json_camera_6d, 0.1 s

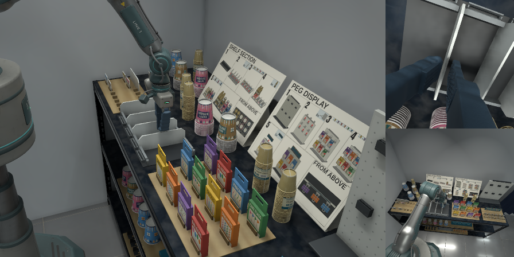R -112 -8 1315, -2 86 51, -39 -48 79, 13. Base. Camera 746, 2 -86 -51
{"arm": {"position": [-0.112, -0.008, 1.315], "rotation": [-0.920, 0.180, -0.349, -0.392, -0.475, 0.788], "gripper": 0.013}, "base": [0.000, 0.000, 0.000]}

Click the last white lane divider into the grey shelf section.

{"arm": {"position": [-0.120, -0.036, 1.329], "rotation": [-0.886, 0.213, -0.412, -0.463, -0.461, 0.757], "gripper": 0.013}, "base": [0.000, 0.000, 0.000]}
